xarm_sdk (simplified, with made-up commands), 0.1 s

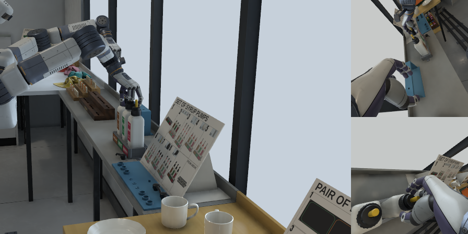R 595 -7 199, -1 0 -100, 72 -69 0, 51, tips 15 14 124, 24 80 126, 7 80 126, -10 40 65, -21 39 59. L 601 385 303, 0 0 -100, -24 97 0, 52, tips 15 -13 124, 23 -81 126, 6 -81 125, -10 -40 66, -21 -39 59. Base. Camera 36 -1906 659, 36 90 -25, 93 -37 4
right.set_servo_cartesian([595.5, -6.9, 198.5, -179.7, 0.1, 46.4])
right.set_gripper_position(454)
right.move_thumb(14.9, 13.9, 124.4)
right.move_index(24.2, 80.1, 125.8)
right.move_middle(6.8, 80.3, 125.5)
right.move_ring(-9.7, 40.1, 65.4)
right.move_little(-20.9, 38.7, 59.4)
left.set_servo_cartesian([600.5, 385.3, 303.3, -179.9, -0.2, -166.3])
left.set_gripper_position(465)
left.move_thumb(15.4, -13.2, 124.3)
left.move_index(23.4, -80.6, 125.5)
left.move_middle(6.1, -80.7, 125.1)
left.move_ring(-9.7, -40.3, 65.6)
left.move_little(-21.5, -39.3, 59.4)
base.move(0.0, 0.0, 0.0)

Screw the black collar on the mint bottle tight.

right.set_servo_cartesian([595.5, -6.9, 199.5, -179.7, 0.1, 68.4])
right.set_gripper_position(455)
right.move_thumb(15.1, 13.5, 124.5)
right.move_index(24.2, 80.3, 125.8)
right.move_middle(6.5, 80.1, 125.6)
right.move_ring(-9.7, 39.8, 65.9)
right.move_little(-20.6, 38.7, 59.4)
left.set_servo_cartesian([600.4, 384.6, 303.6, -179.9, -0.2, -166.3])
left.set_gripper_position(464)
left.move_thumb(15.3, -13.4, 124.3)
left.move_index(23.4, -80.4, 125.5)
left.move_middle(5.4, -81.0, 125.1)
left.move_ring(-10.1, -40.5, 65.3)
left.move_little(-21.4, -39.6, 59.0)
base.move(0.0, -0.2, 0.0)
